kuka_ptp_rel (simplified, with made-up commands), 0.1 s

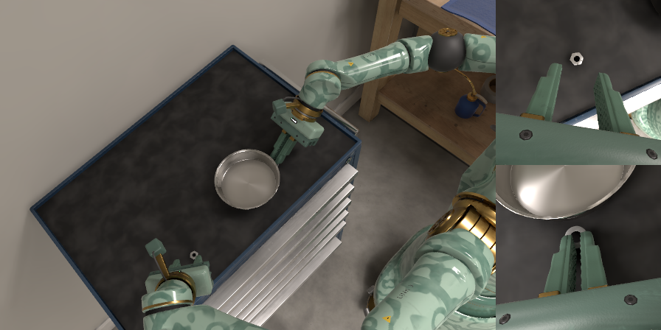R joints 87 -17 -74 55 -113 66 -42, 501 279 16, 1 71 -71, 100 -2 0, 7. L joints 20 115 -33 80 -46 69 -90, 434 597 78, 47 -32 -82, -56 -83 0, 34. Torso joints 274. Camera 114 586 946, 40 -23 -89, -68 -72 -12

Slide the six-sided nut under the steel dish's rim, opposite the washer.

R: PTP_REL {A1 0.14, A2 -0.77, A3 0.16, A4 -1.35, A5 0.28, A6 -0.04, A7 -0.69}
R: GRIP(8.5)
L: PTP_REL {A1 0.36, A2 0.14, A3 -0.40, A4 0.13, A5 0.08, A6 0.02, A7 -0.12}
